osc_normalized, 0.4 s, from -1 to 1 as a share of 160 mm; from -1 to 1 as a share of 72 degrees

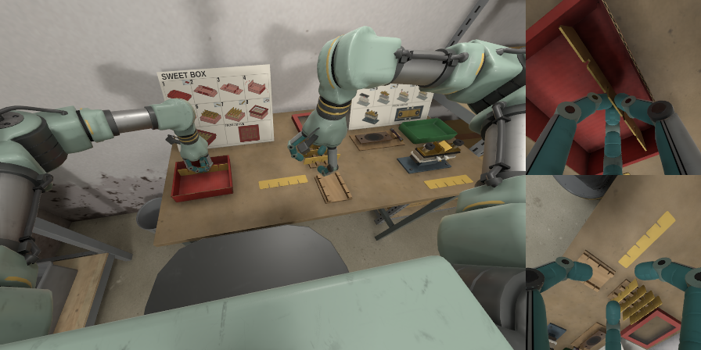R 382 -201 1040, 0 0 -100, 98 17 0, 53, tips 0 -34 135, 30 17 136, -30 17 136. L 550 139 877, 3 0 -100, 100 1 3, 2, tips 0 10 147, 8 -5 147, -7 -5 147. Base. Head -10 53. Camera 99 -13 1396, 59 -10 -80, -17 -99 0

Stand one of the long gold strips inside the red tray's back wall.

[0.000, 0.000, 0.000, 0.000, 0.000, 0.000, 0.25, 0.000, 0.000, 0.000, 0.000, 0.000, 0.000, 0.000, 0.000, 0.000, 0.000, 0.000, 0.000, 0.000, 0.000, 0.000, 0.86, 0.000, 0.045, 0.009, 0.032, -0.023, 0.009, -0.035, -0.024, 0.010, 0.000, 0.000, 0.000, 0.000, 0.000]
